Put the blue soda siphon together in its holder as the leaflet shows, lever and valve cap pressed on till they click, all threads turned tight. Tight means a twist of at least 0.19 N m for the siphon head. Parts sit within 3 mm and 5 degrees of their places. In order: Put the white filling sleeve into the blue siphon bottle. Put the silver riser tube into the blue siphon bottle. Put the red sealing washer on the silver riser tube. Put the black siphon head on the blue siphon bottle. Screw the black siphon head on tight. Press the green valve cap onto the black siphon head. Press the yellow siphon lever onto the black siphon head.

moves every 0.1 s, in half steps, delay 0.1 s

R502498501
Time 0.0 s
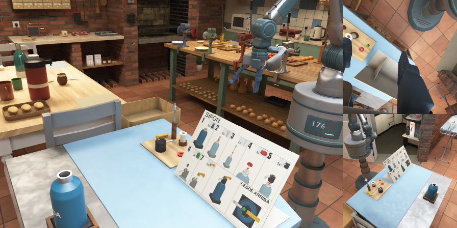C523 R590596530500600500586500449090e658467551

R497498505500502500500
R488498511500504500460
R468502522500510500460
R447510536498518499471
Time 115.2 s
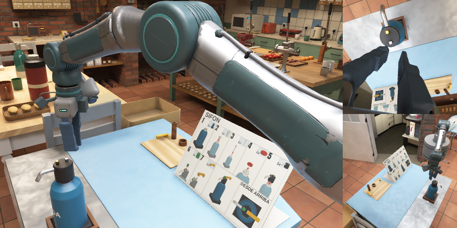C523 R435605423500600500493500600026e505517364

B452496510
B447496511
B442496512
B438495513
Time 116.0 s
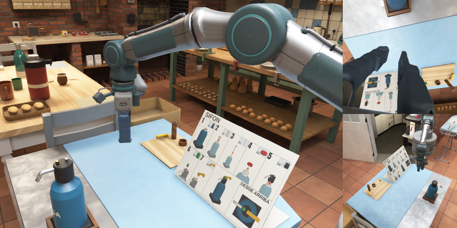C523 R472605439500600500485500599026e549517386

B427494515
B427494515
R504496499 B427494515
B428495515
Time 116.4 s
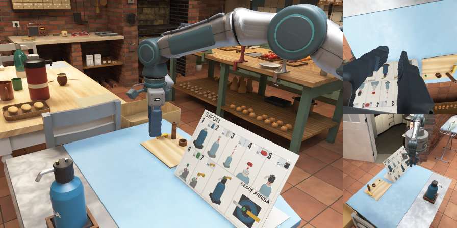C523 R494605449500600500480500598026e573517400

B430495515
B433494514
B436495513
B440495512
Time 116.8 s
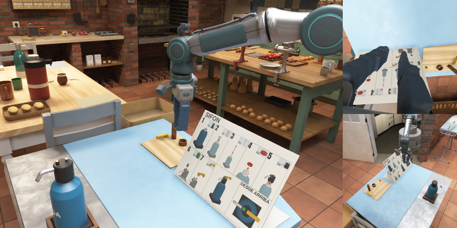C523 R513606460500600500476500597026e594517414

B444496512
B449496511
B454497509
B460497508
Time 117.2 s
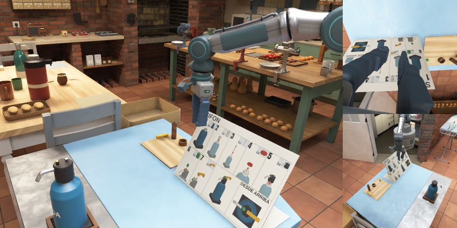C523 R528605469500600500473500596026e610517425

B466497507
B473498506
B480499504
B487499503
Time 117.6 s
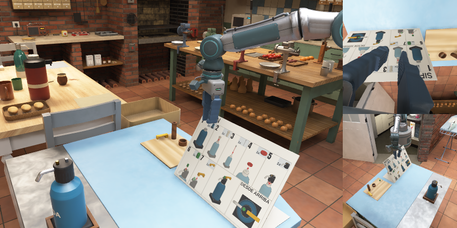C523 R535606474500600500472500596026e617517431

B493499502
B497497501
B495490502
B491481505
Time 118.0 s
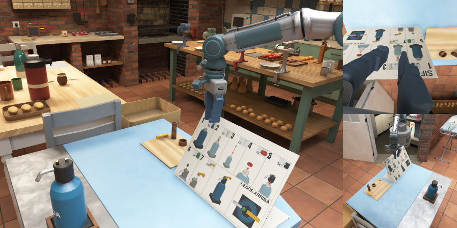C523 R537605475500600500471500596026e620517433

B487472507
B483464508
B479457510
B476450512
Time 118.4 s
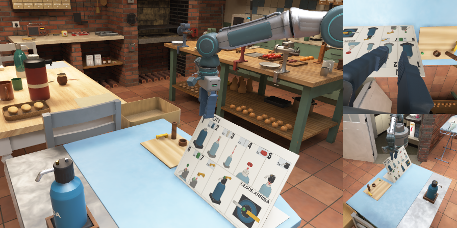C523 R532606486500600500469500595026e617518444

B474445514
B472441514
B471439514
B470438515
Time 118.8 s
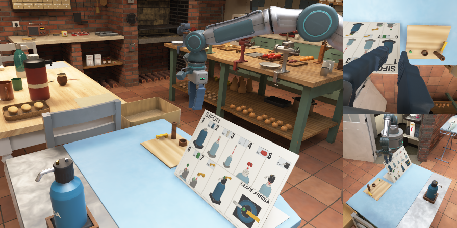C523 R523606505500600500465500594026e609517465

B470439515
B472441514
B474445513
B476449512
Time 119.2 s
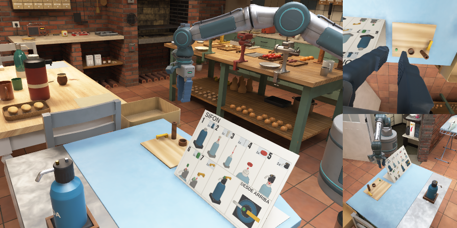C523 R511605527500600500461500592026e598517494

B478455511
B482463509
B486471507
B490479505
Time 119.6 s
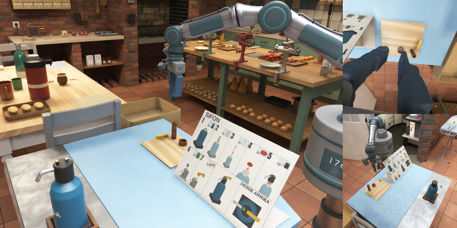C523 R504606538500600500458501591026e593517506

B494488503
hold
hold
hold
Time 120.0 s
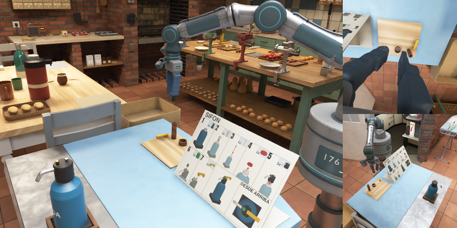C523 R502605541500600500458500591026e590517512

hold
hold
hold
hold
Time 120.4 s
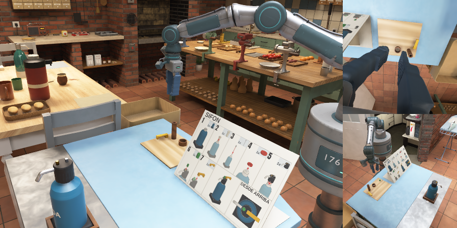C523 R502606541500600500458500591026e590517512

R512498505500494500500
R522502513500484502500
R535508524502464501500
R546514530502446501500
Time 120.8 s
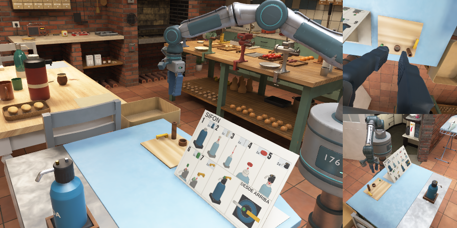C523 R504606543500600500450500587026e591515513

R554528528503424503500
R560540524503408505500
R557548513504400507500
R550552502504396507500
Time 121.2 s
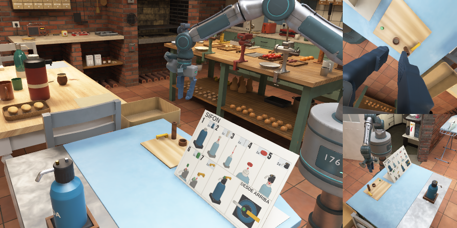C523 R516614549497600501410496543026e597508515

R543558491501396506500
R539562484499396506500
R536566479499402506500
R532568471499414504500
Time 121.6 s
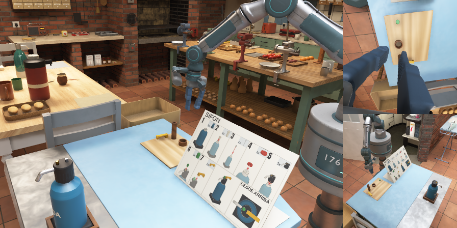C523 R524627546492600497406491468026e600505517

R526568465499440502500
R521570462499466502500
R520580454
R518590446
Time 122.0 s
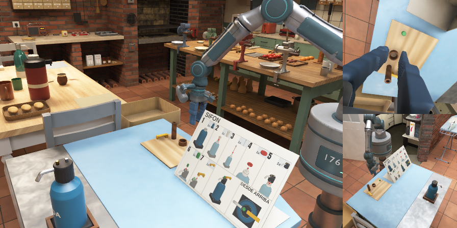C523 R529643539492599493425490435026e597509517

R511586446500500500500
R507574455
R503550472
R503530487
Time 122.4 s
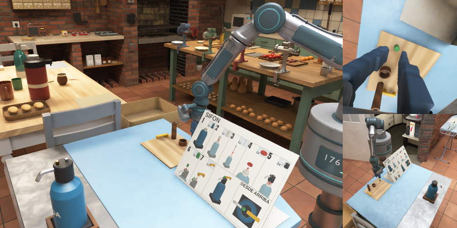C523 R531662528493599493425490435026e589520514

R503512495
hold
hold
R500504500
R498514500
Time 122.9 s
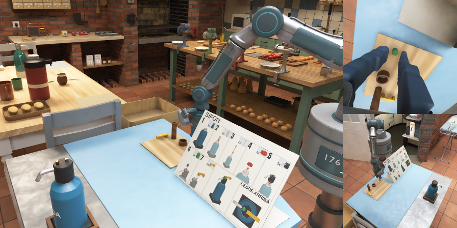C523 R531664527492599493425490435026e588522514

R498524500
R498528500
R498526500
R502522501
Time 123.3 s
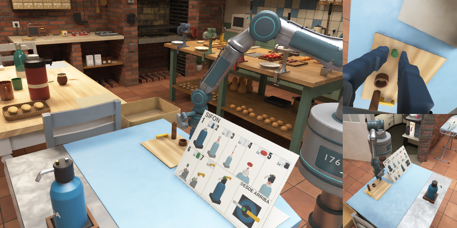C523 R530669527492599493425490435026e587526514

R505516503
R505510503500500502483
R504504501
R504500499500500500500
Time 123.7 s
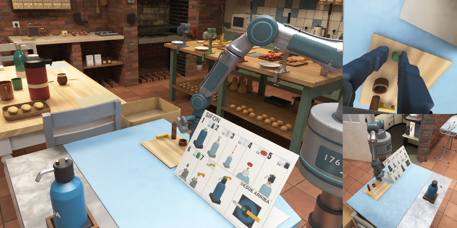C523 R530674528492599493425489435026e586530515

hold
R502496500
hold
hold
R502486501
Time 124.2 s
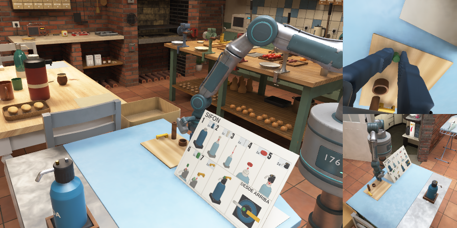C523 R530674528492599493425490435015e586530515

R504472501
R506452507500508500500
R510436516500516500500
R514418534500528500500
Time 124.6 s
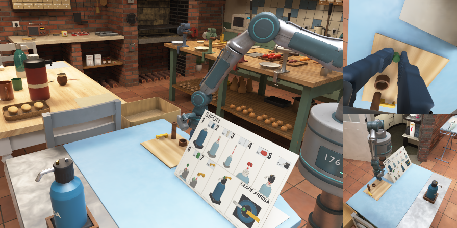C523 R531667529492599494422489438015e589522515

R518406547500538500500
R516398558498548499500
R511394563500556498500
R503392563500560498500
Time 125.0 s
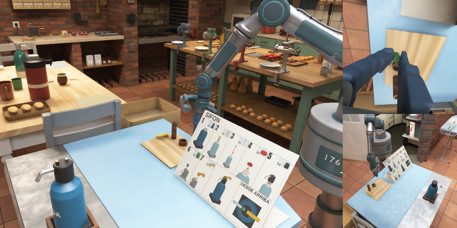C523 R533647539490599496407489465015e598508518

R496392559500562500500
R485390555500564500500
R474390552500564498500
R462392545500564498500
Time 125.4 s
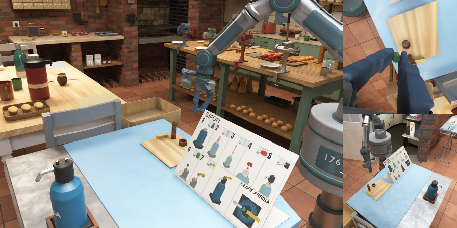C523 R532627551489599500401489505015e604500519

R451394537502560500500
R441400527502554500500
R434412516500548500500
R436432508500538500500
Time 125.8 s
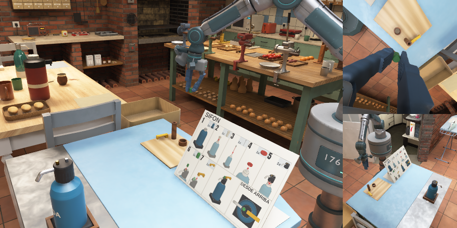C523 R519602559491599505415490551015e603501518

R445452501500526502500
R462478497500514502500
R478496495500508502500
R491504498
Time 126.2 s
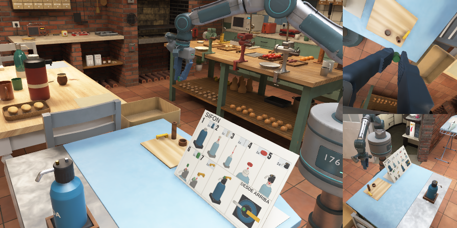C523 R509594560492599507424490565015e599506518

hold
hold
hold
R504496499 B501502500
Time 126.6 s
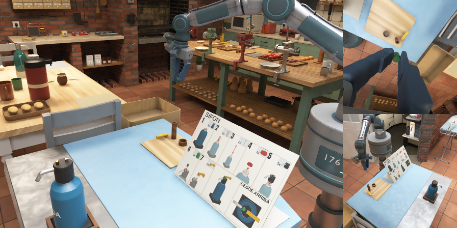C523 R507595560492599507426489566015e598507518

B504508499
B509517497
B514526496
B519535495
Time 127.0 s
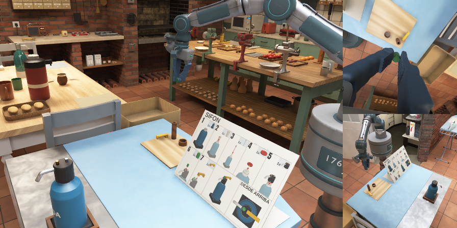C523 R509595557492599507426490566015e600507514

B523542494
B526548493
B528553492
B531557491
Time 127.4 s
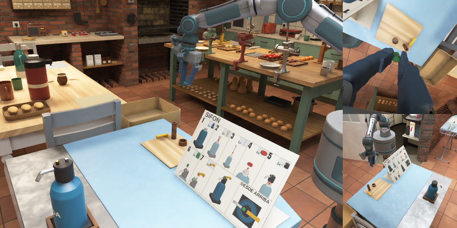C523 R516595541492599507427489567015e606507497

B532560491
B533561491
B532560491
B531558491
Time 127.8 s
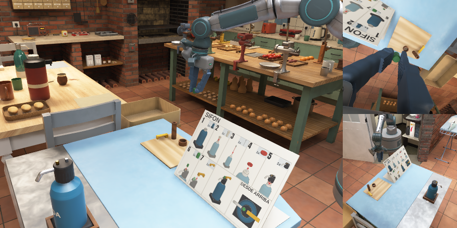C523 R526595518492599507429489569015e615507471

B529554492
B527549493
B524544494
B520537494
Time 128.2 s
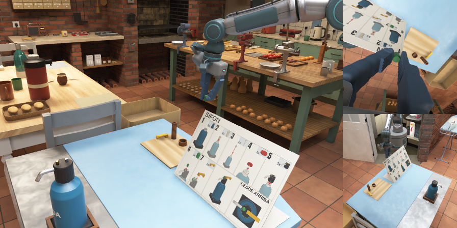C523 R535595496492599508431489571015e622508448

B515528495
B510520497
B506511499
B503503500
